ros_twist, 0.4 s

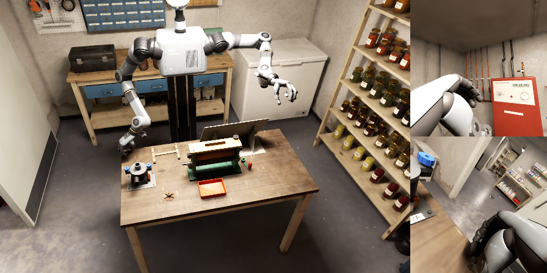R 290 -408 73, 2 -4 -100, 27 -96 5, 25, tips 17 24 123, 25 66 125, 6 65 124, -14 43 57. L 590 424 550, 81 -13 -58, -52 -62 -58, 45, tips 17 -16 123, 26 -77 125, 6 -77 125, -13 -40 67. Base. Camera 1579 -204 1288, -73 17 -66, 22 98 1

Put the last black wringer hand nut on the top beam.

right_twist: {linear: {x: 0.094, y: 0.162, z: 0.102}, angular: {x: 0.00, y: 0.00, z: 1.00}}
right_gripper: {position: 0.010}
right_thumb: {thumb_x: 0.000, thumb_y: 0.000, thumb_z: 0.000}
right_index: {index_x: 0.000, index_y: 0.000, index_z: 0.000}
right_middle: {middle_x: 0.000, middle_y: 0.000, middle_z: 0.000}
right_ring: {ring_x: 0.000, ring_y: 0.000, ring_z: 0.000}
left_twist: {linear: {x: 0.000, y: 0.000, z: 0.000}, angular: {x: 0.00, y: 0.00, z: 0.00}}
left_gripper: {position: 0.045}
left_thumb: {thumb_x: 0.000, thumb_y: 0.000, thumb_z: 0.000}
left_index: {index_x: 0.000, index_y: 0.000, index_z: 0.000}
left_middle: {middle_x: 0.000, middle_y: 0.000, middle_z: 0.000}
left_ring: {ring_x: 0.000, ring_y: 0.000, ring_z: 0.000}
cmd_vel: {linear: {x: 0.000, y: 0.000}, angular: {z: 0.000}}
